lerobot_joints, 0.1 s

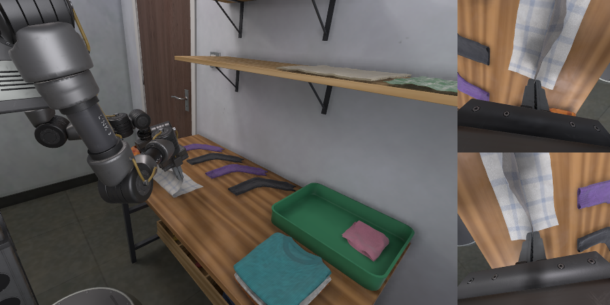R joints 12 6 -32 95 -31 -88 -21, 471 -94 80, 29 -3 -96, 95 -9 30, 2. L joints 9 1 -31 93 22 -85 -86, 493 109 79, 29 -3 -96, -95 9 -30, 2. Torso joints 934. Base. Camera -41 -805 585, 68 60 -41, 68 -73 5
{"right_j1.pos": 12.5, "right_j2.pos": 5.7, "right_j3.pos": -32.4, "right_j4.pos": 94.5, "right_j5.pos": -31.1, "right_j6.pos": -88.0, "right_j7.pos": -20.9, "right_grip.pos": 2, "left_j1.pos": 9.2, "left_j2.pos": 0.8, "left_j3.pos": -31.4, "left_j4.pos": 93.3, "left_j5.pos": 22.1, "left_j6.pos": -84.8, "left_j7.pos": -86.2, "left_grip.pos": 2, "t1.pos": 933.6, "forward.pos": 0.0, "left.pos": 0.0, "turn_left.pos": 0.0}

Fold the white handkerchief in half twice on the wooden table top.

{"right_j1.pos": 14.3, "right_j2.pos": 1.7, "right_j3.pos": -26.2, "right_j4.pos": 87.8, "right_j5.pos": -33.0, "right_j6.pos": -88.3, "right_j7.pos": -25.4, "right_grip.pos": 0, "left_j1.pos": 12.9, "left_j2.pos": -2.5, "left_j3.pos": -27.6, "left_j4.pos": 86.0, "left_j5.pos": 19.9, "left_j6.pos": -86.4, "left_j7.pos": -87.9, "left_grip.pos": 0, "t1.pos": 933.6, "forward.pos": 0.0, "left.pos": 0.0, "turn_left.pos": 0.0}
